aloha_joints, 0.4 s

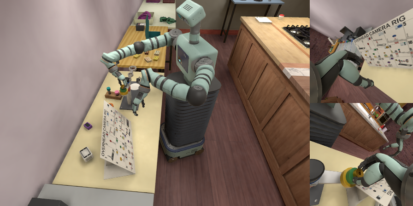R joints 85 19 -52 45 144 -114 -44, 532 11 1041, 0 1 -100, -56 83 1, 27, tips 13 20 104, 17 59 105, 3 60 105. L joints 83 76 -71 120 102 -119 139, 476 298 1069, -5 5 -100, -77 -64 1, 59, tips 13 -3 105, 18 -75 105, 3 -75 106. Torso joints 289. Base. Camera 571 947 1762, -20 -68 -70, -96 28 -1
[1.445, 1.330, -1.239, 2.088, 1.787, -2.075, 2.426, 0.73, 0.013, -0.003, 0.105, 0.018, -0.075, 0.105, 0.003, -0.075, 0.106, 1.491, 0.326, -0.904, 0.782, 2.521, -1.992, -0.765, 0.34, 0.013, 0.020, 0.104, 0.017, 0.059, 0.105, 0.003, 0.060, 0.105, 0.289, 0.000, 0.000, 0.000]

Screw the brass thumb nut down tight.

[1.447, 1.329, -1.240, 2.089, 1.790, -2.077, 2.429, 0.74, 0.013, -0.003, 0.105, 0.018, -0.075, 0.105, 0.003, -0.075, 0.106, 1.424, 0.445, -0.919, 1.050, 2.338, -1.715, -0.532, 0.30, 0.012, 0.017, 0.104, 0.017, 0.053, 0.105, 0.003, 0.054, 0.105, 0.289, 0.000, 0.000, 0.000]
